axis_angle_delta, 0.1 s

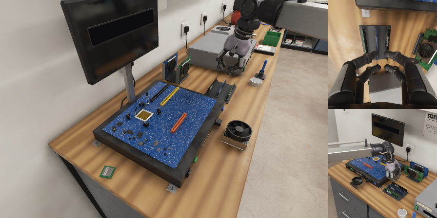R 870 -530 130, 20 -13 -97, 98 5 20, 13, tips 18 -17 145, 18 12 144, -18 12 144, -18 -12 144. Camera 745 184 476, 40 -65 -65, -85 -52 -1

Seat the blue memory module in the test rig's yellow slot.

position: -0.2 -0.7 -0.6; rotation: 0.54 0.81 -0.22 9.2; gripper: 2.4; thumb: 0.0 -0.3 0.2; index: 0.0 0.8 0.2; middle: 0.0 0.8 0.2; ring: 0.0 -0.8 0.2
